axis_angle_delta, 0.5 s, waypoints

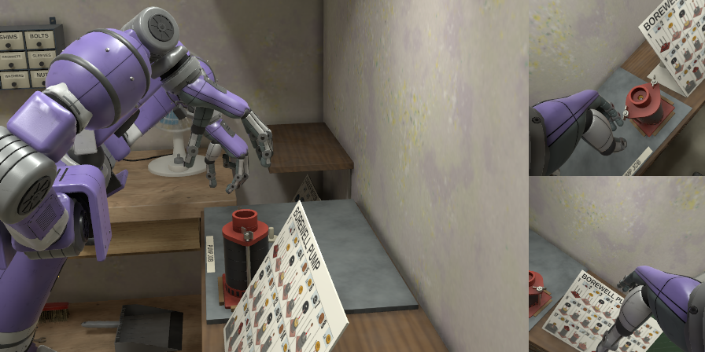R 378 -243 393, 0 0 -100, 100 0 0, 96, tips 15 -12 123, 21 106 124, 4 106 125, -13 107 122. L 378 103 227, -22 9 -97, -95 23 23, 21, tips 15 -29 124, 24 -65 125, 6 -65 126, -10 -40 66. Base. Camera 344 -1233 707, 9 94 -33, 99 -10 -3

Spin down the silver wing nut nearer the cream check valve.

right position: 0.0 0.0 0.0
left position: -1.8 1.4 0.3; rotation: 0.02 0.39 -0.92 17.1; gripper: 2.1; thumb: 0.0 0.0 0.0; index: 0.0 0.0 0.0; middle: 0.0 0.0 0.0; ring: 0.0 0.0 0.0
base: 0.0 0.0 0.0
